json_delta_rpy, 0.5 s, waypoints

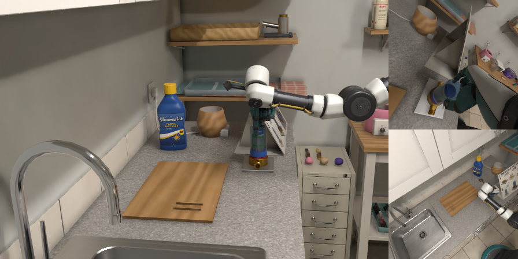R 582 -343 139, 1 0 -100, -31 -95 0, 33, tips 16 14 124, 15 79 126, 6 45 62, -10 43 56, -22 42 51. Base. Camera 740 1132 603, 4 -95 -30, -100 -3 -4

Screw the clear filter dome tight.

{"arm": {"position": {"x": -1.5, "y": 1.4, "z": -0.4}, "rotation": {"roll": 0.2, "pitch": 0.3, "yaw": -4.1}, "grip": 0.45, "thumb": {"thumb_x": 0.0, "thumb_y": -8.1, "thumb_z": 0.2}, "index": {"index_x": 0.1, "index_y": 7.7, "index_z": 0.1}, "middle": {"middle_x": 0.0, "middle_y": -0.5, "middle_z": 2.4}, "ring": {"ring_x": -0.1, "ring_y": -0.4, "ring_z": 1.9}, "little": {"little_x": 0.2, "little_y": -1.0, "little_z": 2.0}}, "base": {"forward": 0.0, "left": 0.1, "turn_left": 0.0}}
